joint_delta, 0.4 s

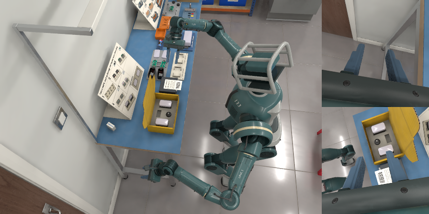R joints 105 52 -70 87 -56 90 -34, 477 -188 352, 11 63 -77, 99 -17 0, 40. L joints 56 69 -54 101 -121 55 30, 583 388 108, 71 -4 -70, -5 -100 0, 40. Torso joints 312. Base. Camera 333 800 1480, 13 -51 -85, -99 -11 -8

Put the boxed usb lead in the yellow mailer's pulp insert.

R500499500499500501500500 L500500500500500499500500 B522561414
